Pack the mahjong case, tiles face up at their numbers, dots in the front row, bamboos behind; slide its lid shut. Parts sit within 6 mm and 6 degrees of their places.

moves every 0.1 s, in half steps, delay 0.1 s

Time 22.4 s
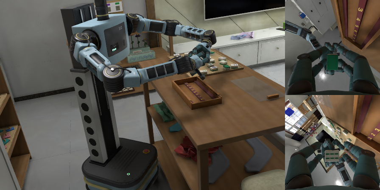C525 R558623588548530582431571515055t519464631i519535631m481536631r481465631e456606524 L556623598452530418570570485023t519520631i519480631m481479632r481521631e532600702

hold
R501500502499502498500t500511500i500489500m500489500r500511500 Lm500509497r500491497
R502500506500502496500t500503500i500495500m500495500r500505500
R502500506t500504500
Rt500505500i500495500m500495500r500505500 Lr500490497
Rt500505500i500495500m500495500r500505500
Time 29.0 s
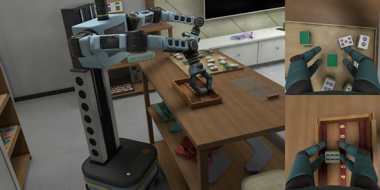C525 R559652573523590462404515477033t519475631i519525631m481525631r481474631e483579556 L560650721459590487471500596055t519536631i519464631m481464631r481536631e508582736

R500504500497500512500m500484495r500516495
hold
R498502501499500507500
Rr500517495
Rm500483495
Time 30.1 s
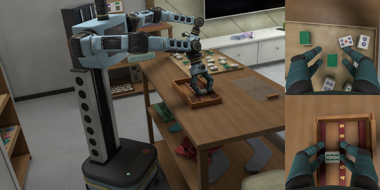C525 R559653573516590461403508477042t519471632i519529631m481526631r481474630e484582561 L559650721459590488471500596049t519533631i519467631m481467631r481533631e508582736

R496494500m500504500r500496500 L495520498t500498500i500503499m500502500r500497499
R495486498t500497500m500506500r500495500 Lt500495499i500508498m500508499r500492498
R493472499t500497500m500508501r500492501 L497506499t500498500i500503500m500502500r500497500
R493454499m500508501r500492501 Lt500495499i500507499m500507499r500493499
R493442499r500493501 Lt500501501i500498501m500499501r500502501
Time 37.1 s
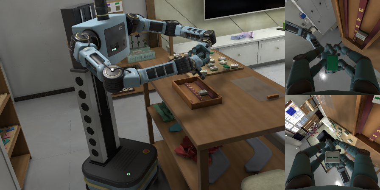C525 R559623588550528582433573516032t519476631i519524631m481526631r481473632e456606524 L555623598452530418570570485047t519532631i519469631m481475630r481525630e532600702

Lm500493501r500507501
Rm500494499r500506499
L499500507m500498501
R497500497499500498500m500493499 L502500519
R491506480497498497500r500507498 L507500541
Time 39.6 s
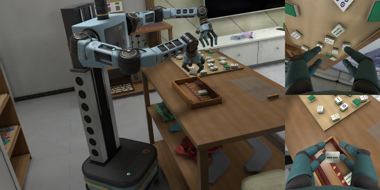C525 R553634605516581556595502469032t519476631i519524631m481525631r481474631e474594539 L596634708515587454580517557055t519536631i519464631m481464631r481535631e511582734

R482538525465408465500r500512497 L546572628525482483500
R486544519476430473500r500513497 L533582592520486487500
R488548514484452483500 L521580559
R491536508492474491500 L509558531508494494500
R493522503
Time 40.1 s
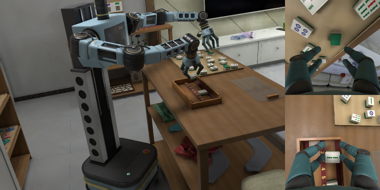C525 R550643609507589546596482520032t519476631i519524631m481525631r481474631e478594547 L604647729526591467575502566055t519536631i519464631m481464631r481535631e515586731

Rr500514497
Rm500487497
L496500500502500499500
hold
Rr500514496
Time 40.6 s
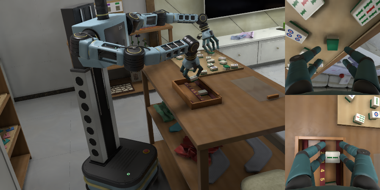C525 R550645610507589545595481523032t519476631i519524631m481526631r481474631e478595548 L604650730528591469575500567055t519536631i519464631m481464631r481535631e515587730

Rm500486497
Rr500515496
hold
Rm500485497
hold
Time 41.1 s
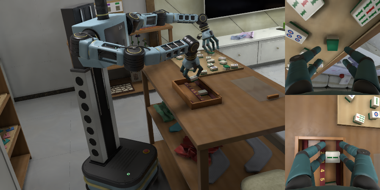C525 R550645610507589545595481523032t519476631i519524631m481526631r481475631e478595548 L604650730528591469575500567055t519536631i519464631m481464631r481535631e515587730

R497500499
R498508501m500485496
R498518501499498503500
R498528501m500484495r500516495
R497534499
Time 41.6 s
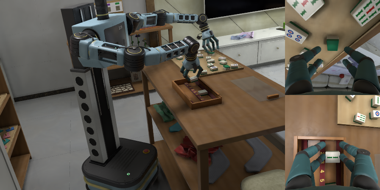C525 R550646610506589545595482524032t519476631i519524631m481526632r481475631e479595549 L604650730528591469575500567055t519536631i519464631m481464631r481535631e515587730

R497532499500500500500
R497526499
R497518499499500503500m500484495
R496512500498500505500
R497508499498500510500r500517495
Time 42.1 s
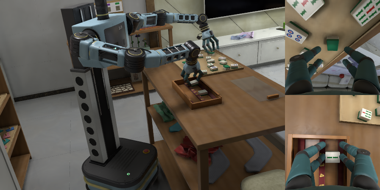C525 R550652610505589545595483524032t519476631i519524631m481525632r481475631e479597550 L604650730528591469575500567055t519536631i519464631m481464631r481535631e515587730

R499506498497500512500m500484494 L497498499
R500504500
R498502501499500507500m500483494
hold
hold
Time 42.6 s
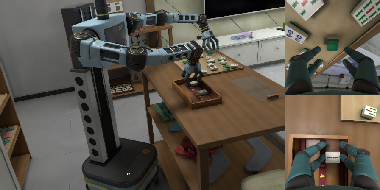C525 R550653610499590543596489524032t519476631i519524631m481526631r481475631e480597555 L604650730528591469575500567055t519536631i519464631m481464631r481535631e515587730

hold
Rm500482494
Rt500493500i500507500m500488496r500511496 Lt500495500i500505500m500505500r500495500
Rt500486500i500514500m500497498r500502498 L497508497
R497498499m500499498r500499498 L498518494499500498500t500495500i500505500m500505500
Rm500501499r500497499 L498522494t500495500i500505500m500505500r500495500
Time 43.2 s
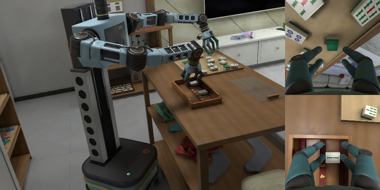C525 R550653610499590543596490524049t519467631i519532631m481527630r481474630e481597555 L604651730528591469575500567048t519532631i519468631m481467631r481532631e515587730

R497496497m500503499r500495499 L498520496t500498500i500503500m500503500r500498500
R495486498m500505500r500494500 L497512499t500495499i500508499m500508499r500492499
R493474499m500508501r500492501 Lt500498500i500503500m500503500r500498500
R493454499m500508501r500493501 Lt500494499i500507499m500508499r500493499
R493442499m500507501r500494501 Lt500501500i500499500m500499500r500501501
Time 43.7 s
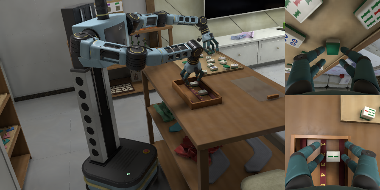C525 R550651610499590543596490524060t519462631i519538631m481532630r481467630e480596555 L605654730528591468575500567036t519527631i519474631m481474631r481526630e516588730

R495450498 Lt500501500
R496468500
hold
hold
hold
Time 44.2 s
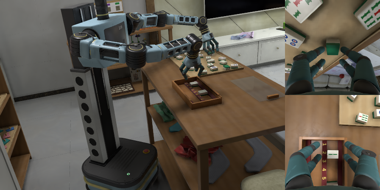C525 R550644610499590543596490524060t519462631i519538631m481538631r481462631e481593553 L605654730528591468575500567037t519527631i519473631m481473631r481527631e516588730

hold
R497480497t500503500i500496500m500496500r500504500 L497498497t500495500i500504500m500504500r500495500
R498462494500504500500t500506500i500491500m500491500r500509500 L497500497
R501450491504520505500t500502500i500497500m500497500r500503500 Lm500504500r500495500
R503448486509540511500i500501500m500501500r500499500 Lt500496500i500504500m500504500r500496500
R507454482517560519500 Lt500498500i500502500r500497499
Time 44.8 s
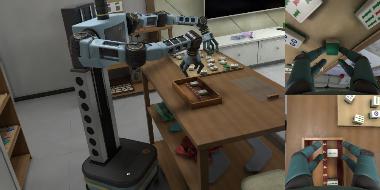C525 R550639609500590544598490520051t519466631i519533631m481533631r481467631e481591552 L605654730528591468575500567029t519522631i519477631m481477631r481522631e516588730

R508458479522574525500 L495492498t500495499i500507499m500507499r500492498
R511462474526582530500 L495466498498500501500t500493498i500512497m500511497r500488496
R511466469529584531500 L495436493497496503500t500492497i500513496m500511496r500488496
R508470468530584535500 L493398483488484514500t500491497i500514496m500510497r500490497
R507474466533582536500 L490374465478468525500t500492498i500512497m500505499r500496499
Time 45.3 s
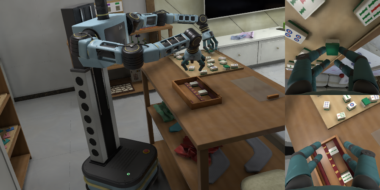C525 R552631605510583554595508471055t519464631i519535631m481535631r481464631e478591544 L604649729528591468574501567025t519520630i519479631m481488628r481510628e515587730

R508478464536580539500 L482370438468454538500i500511497m500500501r500500501
R508482462537580541500 L474382413461444547500t500495499i500509498m500496502r500504502
R505484461540576544500 L464412391459436557500t500496499i500507498m500494502r500505502
R504486459541574545500 L457440375459432563500t500497500i500505499m500494502r500506502
R502488460544572547500 L453468365460432569500t500498500i500504499m500495501r500505502
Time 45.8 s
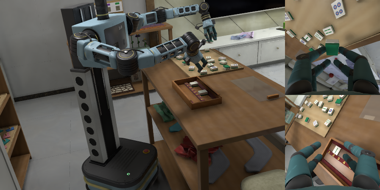C525 R554627598521573565562542434055t519464631i519536631m481536631r481464631e472594536 L601628716516588456544533583026t519520631i519478631m481487629r481511629e515583731

R502492460545570548500 L452484362462430575500i500503499m500496501r500505501
R502494458547568549500 L450496363465432580500m500496501
R500496459548566551500 L447500362468432583500t500498499
R498498460551562552500 L446504362472434588500i500502499r500502500
R496498460553560553500 L443504361476436591500i500503499e516510487
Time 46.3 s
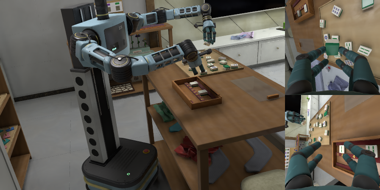C525 R556626591531560574511575434055t519464631i519536631m481536631r481464631e465598529 L592625690498580440482559579027t519521631i519478631m481482631r481517630e516584730

R493500459554558555500 L441504362480438596500t500496499i500506498m500503499r500497499
R493502459556556554500 L440502360483440598500t500493498i500511497m500507497r500492498
R494500461557552556500 L438502359489444601500t500491498i500514496m500510497r500490497
R493500464559548557500 L434500356491448602500t500492498i500513497m500507498
R496496465562544558500 L433498354496452604500t500493498i500510497m500502499r500498499
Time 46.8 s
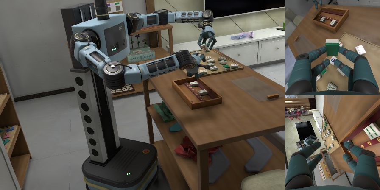C525 R555625584541545579462587470055t519464631i519536631m481536631r481464631e458603524 L581626663479565427423535553025t519520631i519479631m481488628r481510628e518586727

R498492470561542557500 L432496351499456605500t500495499i500508498m500497501r500503501
R505486496550532546500 L430494347503462603500t500497499i500506498m500495501r500505502
R511484521538524534500 L429492343506466602500i500505499m500494502r500506502
R514486544524514520500 L431490338509472598500t500498500i500504499m500495502r500505502e538530440
R513490551 L432490336510476594500i500503499m500496501r500504501e542530430
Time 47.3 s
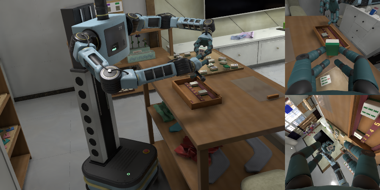C525 R556623582548531582433573511055t519464631i519536631m481536631r481464631e454607523 L568625635462547420408475529026t519521631i519478631m481485629r481513629e523591721

R508494540 L436488336510480585500m500497501r500503501
L442490340512484573500
L453492359509490551500t500498499e529538420
L463494383504494531500i500503499m500499500r500502500
L476496423m500499500
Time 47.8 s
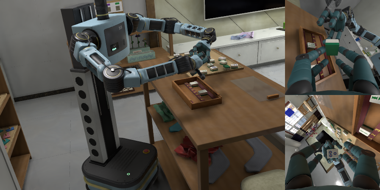C525 R558623588549530582431571515055t519464631i519536631m481536631r481464631e456607525 L557623606451531418429432516027t519521631i519478631m481482630r481516630e531597707

Lr500501500
Lt500496499i500508498m500504499r500496499
Lt500494498i500512497m500508498r500492498
Lt500493498i500513497m500508498r500491498
Li500511497r500495498
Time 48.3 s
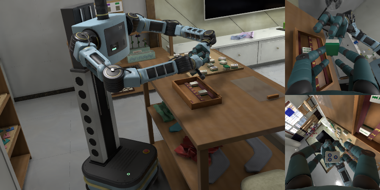C525 R558623588549530582431571515055t519464631i519536631m481536631r481464631e456607525 L555622598451529418431429516025t519520631i519479631m481485629r481513629e532600702

Lt500495499i500508498m500500499r500499500
Lt500496499i500506498m500497501r500503501
L496498500t500497500i500505499m500495502r500505502
Li500504499m500495501r500505501
Lt500498499i500504499m500496501r500504501
Li500503500m500497501r500503501
Rt500506500i500494500m500494500r500506500 Lm500497501r500503501
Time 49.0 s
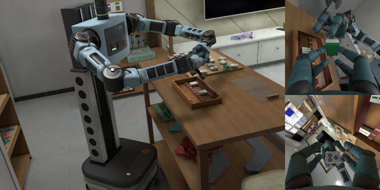C525 R558623588549530582431571515055t519464631i519536631m481536631r481464631e456607525 L555622598451529418431429516026t519521631i519478631m481483630r481515630e532600702

R496498502t500501500i500498500m500498500r500502500 Li500504499m500499500r500501500
R495498504501502497500t500505499i500492499m500492499r500508499 Lt500496500i500508498m500502499r500498499
Rt500505500i500495500m500495500r500505500 Li500509498m500504499r500496499
R496500502501502497500 Lt500495499i500510497m500505499r500495499
Rt500504501i500496501m500496501r500504501 Li500508498m500503500r500498500
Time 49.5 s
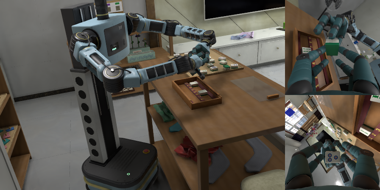C525 R558623588549529582432571516044t519469630i519530630m481530630r481470630e456607525 L555622598451529418431429516026t519520631i519478631m481483630r481515630e532600702

Rt500504500i500496500m500496500r500504500 Lt500496499i500506498m500499500r500501500
Rt500504499i500494499m500494499r500506499 Lt500497499i500505498
Rt500507498i500488497m500488497r500512497 Lt500498500i500504499m500497501r500503501
Rt500509497i500485495m500483495r500517495 Li500504499m500497501r500503501
Ri500488496 Lt500499500i500503500r500503501
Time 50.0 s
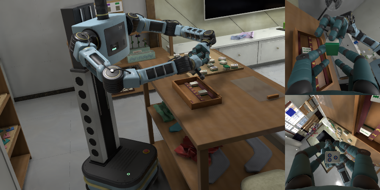C525 R558623588550529582432572516030t519476630i519523630m481526631r481474631e456607525 L555622598451529418431429516026t519520631i519478631m481484630r481514630e532600702

Rt500496501i500507502m500499500r500501500 Li500503499m500498500
Rt500493503m500498501r500501501 Lm500498500
Li500503499r500501500
Rr500503500 Lr500501500
Rm500496500
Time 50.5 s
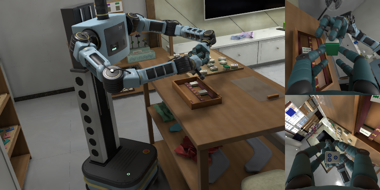C525 R558623588550529582432572516031t519476631i519522630m481527632r481473632e456607525 L555622598451529418431429516027t519521632i519478631m481481631r481517631e532600702

Rm500496499r500504499
hold
Rm500495499r500505500
Rm500495499r500505500
Rr500505499 Li500502499
Rm500494499 Lt500499500i500501500
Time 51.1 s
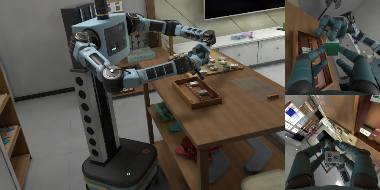C525 R558623588550529582432572516033t519475631i519524631m481527632r481474632e456607525 L555622598451529418431429516027t519521632i519478631m481480631r481518631e532600702

Rm500494498r500506498 Lt500501500i500499500m500499500r500501500
Rm500493498 Lt500503500i500497500m500497500r500503500
Lt500506500i500495500m500494500r500506500
Rm500493498r500507498 Lt500515499i500485499m500485500r500516500
Li500489500r500516500
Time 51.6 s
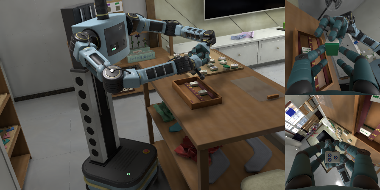C525 R558623588550529582432572516033t519475631i519524631m481526631r481474631e456607525 L555622598451529418431429516032t519524632i519475631m481478631r481520631e532600702

Rm500492498 Lt500509499m500489500
Lt500503500
Rr500508498
Rm500491498 L498500501
L501500506
R497498497 L503500516
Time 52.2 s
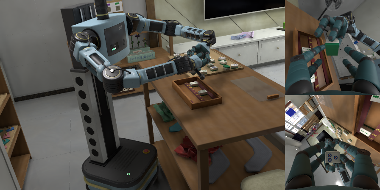C525 R558623588550529582432572516033t519475631i519524631m481526631r481474631e456607525 L555622598451529418431429516056t519537631i519464631m481464631r481536631e532600702

R490502482m500490498r500509498 L509498537502500499500
R481506465494500502500 L519498559503500497500
R467512460473504509500 L537502586510496487500
R459518465448506520500m500490498 L556506606517494478500
R454522485426508530500m500489498r500510498 L578510617524492466500
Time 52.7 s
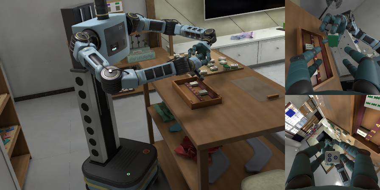C525 R556624585550532581431571514033t519475631i519524631m481526631r481474631e454606522 L558623606452531418430430514056t519537631i519464631m481464631r481536631e531599706

R455524502412510538500e535356485 L595514620532492458500e497458528
R461522515403512542500e562352519 L609518617540490450500
R466520521400514545500e585358557 L617522611545490448500
R471520523396514547500m500489497r500511498 L621524605548492445500
R473520529397514548500 L624528602549492446500
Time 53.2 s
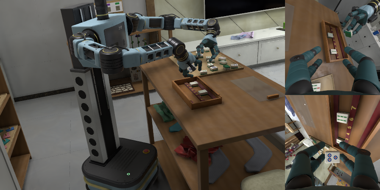C525 R548630585540579547416552484033t519475631i519524631m481526631r481474631e460582520 L576626628469558425413450498056t519536631i519464631m481464631r481536631e529592712

R477524532398514550500m500488497 L622534598549494446500
R476528536400514551500r500512497 L621546596550494448500
R479536537404512550500 L611562587546496454500
R479540537414510548500 L598580576542496460500
R482546534435508536500m500488497r500513497 L571586554533498471500
